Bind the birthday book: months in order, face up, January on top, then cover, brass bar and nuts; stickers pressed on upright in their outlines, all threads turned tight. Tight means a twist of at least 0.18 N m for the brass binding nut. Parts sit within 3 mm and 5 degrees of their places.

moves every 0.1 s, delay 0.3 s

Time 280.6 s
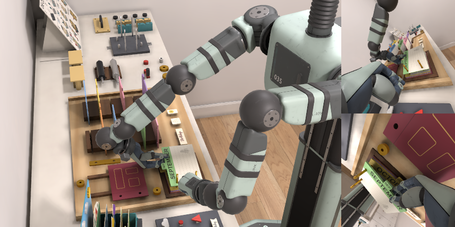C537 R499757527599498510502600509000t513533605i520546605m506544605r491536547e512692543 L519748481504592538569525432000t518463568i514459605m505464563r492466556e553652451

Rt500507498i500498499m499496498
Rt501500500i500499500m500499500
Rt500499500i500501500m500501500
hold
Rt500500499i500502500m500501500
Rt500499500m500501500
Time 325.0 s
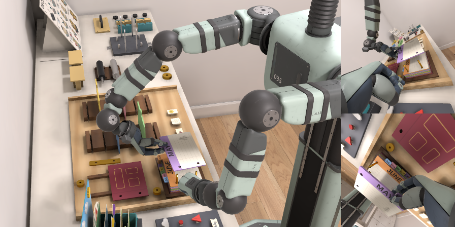C537 R499745527599507510493600505000t512534604i520546605m505546605r491536547e502669553 L519748481504593538569525432000t518463568i514459605m505464563r492466556e553652451

hold
R502499501
hold
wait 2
R503504500500505501500
R503508500501509502500
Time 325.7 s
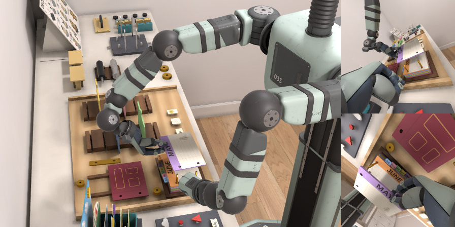C537 R499744527599507510492600505000t512534604i520546605m505546605r491536547e502669553 L519748481504592538569525432000t518463568i514459605m505464563r492466556e553652451

R503509501501507502500
R503508501
R502508500501501500500
R502508500502500500500
R502509500505501502500t500511496i498494498
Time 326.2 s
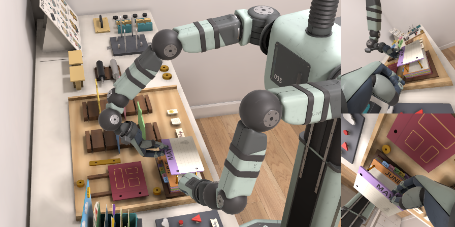C537 R499749527600509501491599507000t512534604i520546605m505546605r491536547e502669554 L519748482504593538569525432000t518463568i514459605m505464563r492466556e553652451

R503510500508501503500
R503506499506501502500
hold
hold
hold
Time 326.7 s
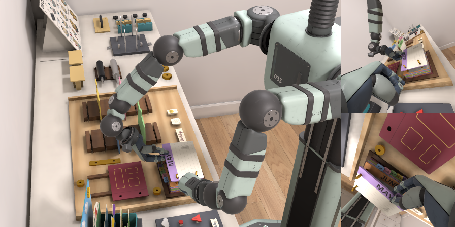C537 R500754527599511500489598516000t512533604i519546605m505546605r491536547e503673552 L519748481504592538569525432000t518463568i514459605m505464563r492466556e553652451

Rt500506498i500497499m500498499
Rt500501500i500499500m500499500
Rt500499500i500501500m500501500
hold
Rt500500499i500502500m500501500
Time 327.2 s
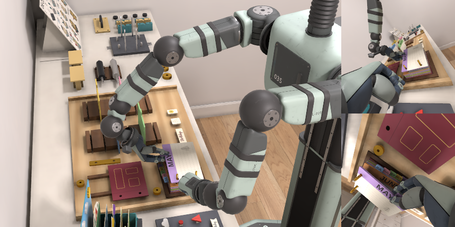C537 R500754527599512500489598516001t512533604i520546605m505546605r491536547e503673552 L519748481504593538569525432000t518463568i514459605m505464563r492466556e553652451

Rt500499500m500502500
Rt500495500i500505500m500506500
Rr500499504
Rr500498505
Rt501498500m500501500r500498507
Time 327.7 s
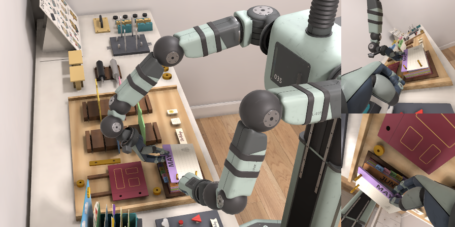C537 R500754527599512500489598516006t512530604i520548605m505549605r491536547e503673552 L519748481504592538569525432000t518463568i514459605m505464563r492466556e553652451

R499499505499500503500
R493498514498500509500r500500503
R488497521498500513500
R486497524497499515500r500500501
R488489520497499516500t500497500i500503500m500502500
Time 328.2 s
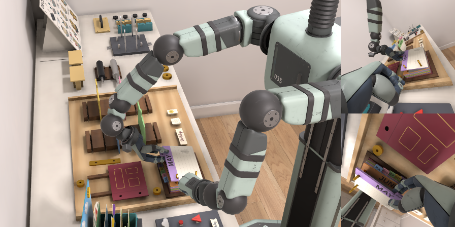C537 R498754530598518500483597515013t513527604i520552605m505552605r492534554e502669551 L519748481504592538569525432000t518463568i514459605m505464563r492466556e553652451

R493474512497498516500e510458479
R498461506497497517500t500498500
R501455502498497518500
R499456505498497518500
R493462513498496517500
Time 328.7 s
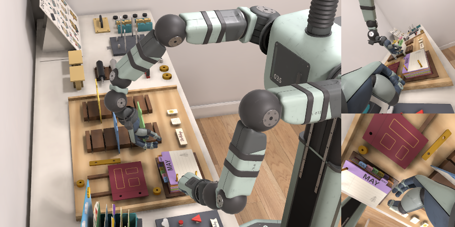C537 R492745538589546500455589508018t513524604i520555605m505554605r492534555e507647542 L519748482504593538569525431000t518463568i514459605m505464563r492466556e553652451

R485473524497496516500
R476486534497497515500
R471494541497497515500
R470496543496497515500
R471497542496497515500e487503522
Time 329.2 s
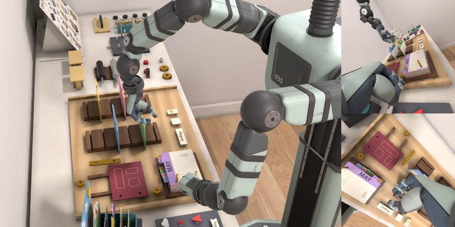C537 R485729548570572502428570501018t513524604i520555605m505554605r492534555e517628537 L520748481504592538568525432000t518463568i514459605m505464563r492466556e553652451

R471497542497497515500e486506525
R471497542497497515500e486506529
R471497542496497514500e486506533
R471497542496497514500
R471498542497497515500
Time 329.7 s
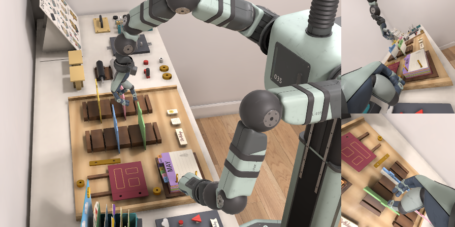C537 R467728570547588500412547492018t513524604i520555605m505554605r492534555e511629550 L520748481504592538569525432000t518463568i514459605m505464563r492466556e553652451

R471498542497497515500
R471497542496498515500
R472497541496498515500
R472498542497497515500
R475503537497497514500
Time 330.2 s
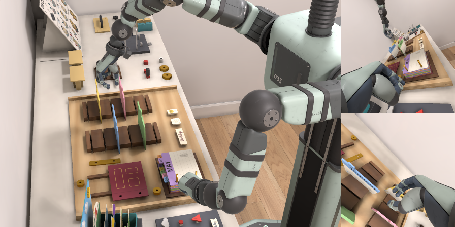C537 R447727596519598494403518484018t513524604i520555605m505554605r492534555e505633572 L519748482504593538569525432000t518463568i514459605m505464563r492466556e553652451

R480512531496498513500
R488518523497498511500
R494521515498498508500
R499517507499499505500
R501507501
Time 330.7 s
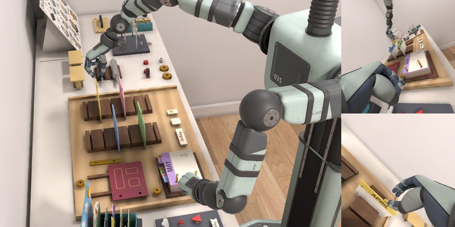C537 R435732612498599489402496479018t513524604i520555605m505554605r492534555e504646595 L519748482504593538569525431000t518463568i514459605m505464563r492466556e553652451

hold
hold
R502499499
hold
R502501500
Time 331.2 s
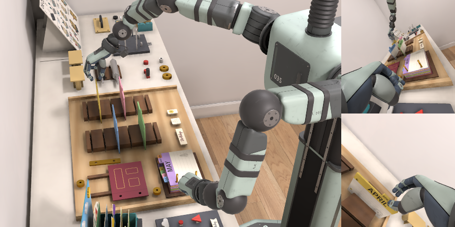C537 R434737614494599488403491478018t513524604i520555605m505554605r492534555e504651598 L519748481504592538569525432000t518463568i514459605m505464563r492466556e553652450

R502508501
R503516502499501500500
R503519501
R502518500500500500500
R501510499
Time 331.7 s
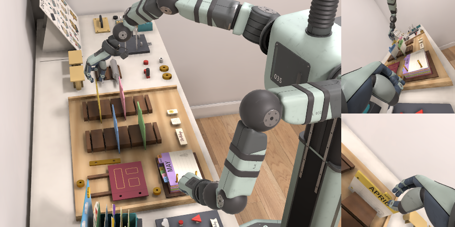C537 R434741614494599487403491479018t513524604i520555605m505554605r492534555e504655599 L519748482504593538569525432000t518463568i514459605m505464563r492466556e553652451

hold
hold
Rt500502500i500498500m500498500
Rt500505500i500495500m500495500
Rt500505500m500495500
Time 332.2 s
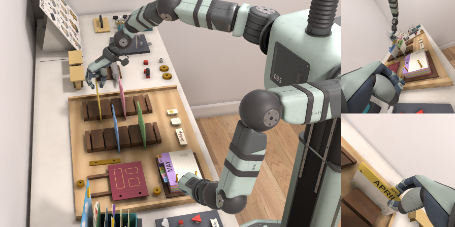C537 R434746614494599487403492479018t513524604i520555605m505554605r492534555e504659600 L519748482504593538569525431000t518463568i514459605m505464563r492466556e553652450

Rt500505500i500495500m500495500
Rt500505500i500494500m500495500
Rt500504500i500494500m500495500
Rt500505500i500494500m500495500
R502499499t500502500
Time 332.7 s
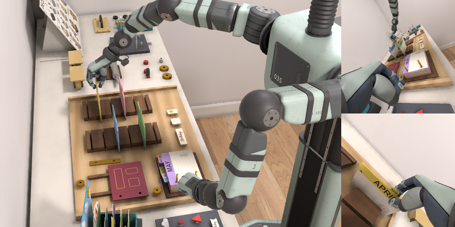C537 R434746614494599487403492479006t513530605i520549606m505548605r492534555e504659600 L519748482504593538569525432000t518463568i514459605m505464563r492466556e553652450

Rt500505498i500497498m500498498
Rt501510496i499496497m499497497r500500498
R502498500t502514495i499495497m499496497
R501487500t501513495r500500497
R502475500i498494498m500495498
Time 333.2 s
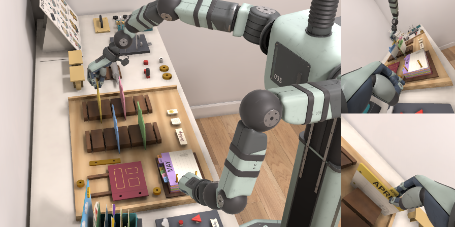C537 R434746614494599487403492479000t513532605i520545605m505545605r492534555e504659600 L519748482504593538569525431000t518463568i514459605m505464563r492466556e553652450

R502463499t501511496r500500498
R502454498r500500498
R503448498500500499500
R505448494501500497500r500500498
R513458483502500492500e503466473
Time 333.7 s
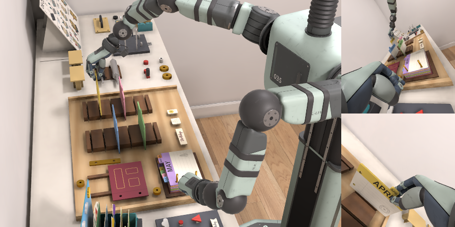C537 R435729614494599487403492479000t513533604i520545605m505545605r492534551e505648598 L519748482504593538569525431000t518463568i514459605m505464563r492466556e553652450

R522471470503500487500r500501498
R527486462504501484500
R529498459505501483500
R530504459505501482500r500501498
R530506459505501481500
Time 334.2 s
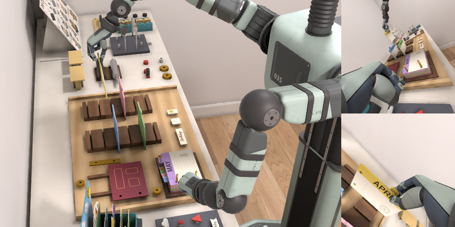C537 R445713601514599492403513480000t513533604i520545605m505545605r492535549e507629582 L519748481504592538569525432000t518463568i514459605m505464563r492466556e553652450

R530506459504500481500
R531506459504500482500
R531505459505501482500
R530505459505501482500
R530506459504501482500
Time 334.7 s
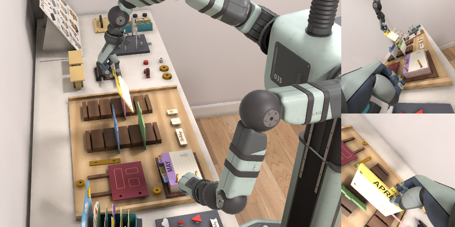C537 R460716582544590500411543483000t513533604i520545605m505545605r492535547e510625560 L519748482504593538569525431000t518463568i514459605m505464563r492466556e553652451

R530506459504500482500e503509478
R531506459504500481500e502511480
R530506459504501482500
R530506459504501482500
R531507460505501482500
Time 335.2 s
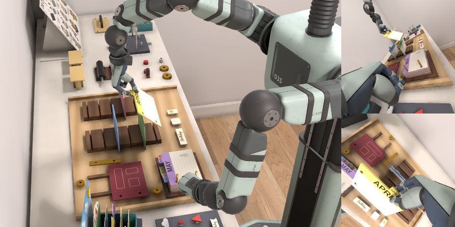C537 R479719558574567507434574490000t513533604i520545605m505545605r492535547e513628546 L519748481504593538569525432000t518463568i514459605m505464563r492466556e553652451

R530510462505501482500
R527515464504501482500
R522522469503501482500
R518528474503501482500
R513533481503501484500
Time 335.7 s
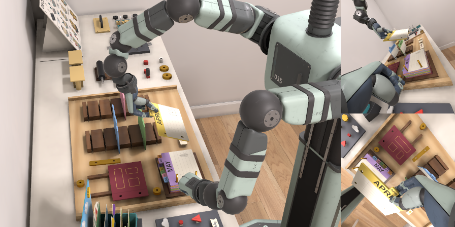C537 R493723538591540511460591498000t513533604i520545605m505545605r492535547e511635543 L520748481504592538569525432000t518463568i514459605m505464563r492466556e553652451

R510537486503501486500
R507534491502501488500
R504528495501501491500
R503516498501501495500
hold
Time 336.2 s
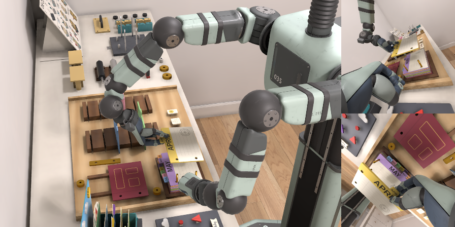C537 R499740528599512511488599504000t513533604i520545605m505545605r492535547e502662551 L519748481504593538569525432000t518463568i514459605m505464563r492466556e553652451

hold
R502499500
hold
R501502500
R501506499500499501500
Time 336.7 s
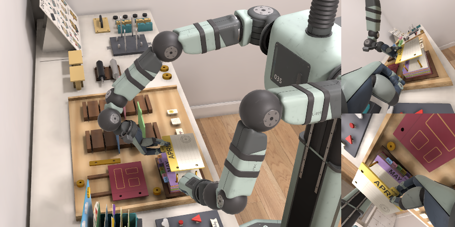C537 R500745528599507510492600505000t513533604i520545605m505545605r492535547e502670553 L520748481504593538569525431000t518463568i514459605m505464563r492466556e553652451

R501509498500499502500
R502509499
R502507500501500501500
R502506500
R502507500503500501500
